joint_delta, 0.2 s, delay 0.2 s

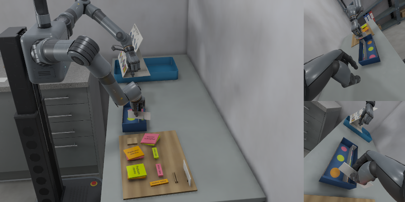R joints 97 69 -139 116 28 10 43, 471 -140 103, 2 5 -100, 27 96 6, 0, tips 17 39 123, 24 53 124, 6 53 124, -14 42 56. L joints 86 96 -106 126 126 -27 -51, 464 232 171, 4 -8 -100, -38 92 -8, 10, tips 17 -28 124, 25 -65 125, 6 -44 75, -13 -40 67. Torso joints 770. Base. Camera 454 -1511 909, 6 88 -47, 100 -9 -3

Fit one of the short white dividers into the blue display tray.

R516392510491485516505500t502514495i499492497m500494497r500500500 L500500500500500500500501t500500500i500500500m500500501r500499500 B500500500
